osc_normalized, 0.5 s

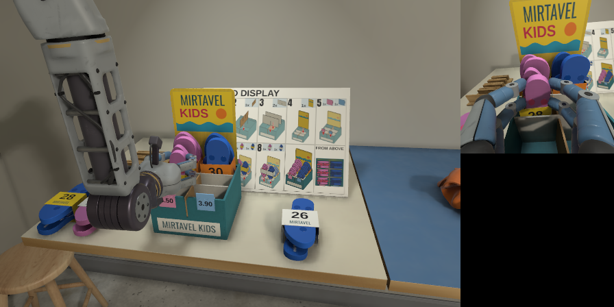R 769 192 152, 44 88 -18, 89 -45 -5, 33, tips 19 -23 145, 18 25 145, -18 25 145, -18 -26 146. Base. Camera 729 -498 475, 22 89 -41, 97 -25 -4

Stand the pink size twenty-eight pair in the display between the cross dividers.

[0.001, 0.000, 0.003, -0.001, 0.012, 0.000, 0.30, 0.001, -0.091, 0.015, 0.000, 0.137, 0.032, 0.000, 0.115, 0.023, 0.000, -0.141, 0.032, 0.000, 0.000, 0.000]
